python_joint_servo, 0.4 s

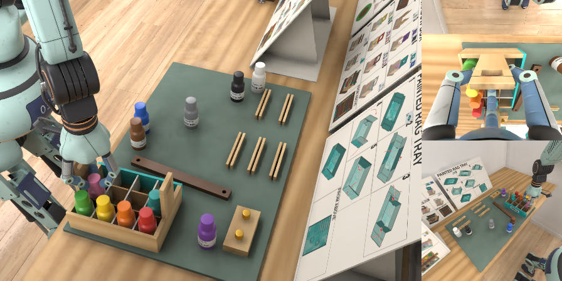R joints 37 25 121 9 28 -101, 310 -249 95, -1 0 -100, 54 84 -1, 23, tips 0 -18 146, 17 10 146, -18 10 146. Torso joints 270. Base. Camera 676 -772 821, -17 68 -72, 97 26 2
arm.servo_j([0.638, 0.431, 2.113, 0.157, 0.495, -1.767])
arm.gripper.move(0.023)
arm.move_thumb(0.000, -0.018, 0.146)
arm.move_index(0.017, 0.010, 0.146)
arm.move_middle(-0.018, 0.010, 0.146)
torso.move(0.270)
base.move(0.000, 0.000, 0.000)

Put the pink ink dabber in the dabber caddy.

arm.servo_j([0.639, 0.431, 2.116, 0.160, 0.491, -1.769])
arm.gripper.move(0.029)
arm.move_thumb(0.000, -0.021, 0.146)
arm.move_index(0.019, 0.011, 0.146)
arm.move_middle(-0.019, 0.012, 0.146)
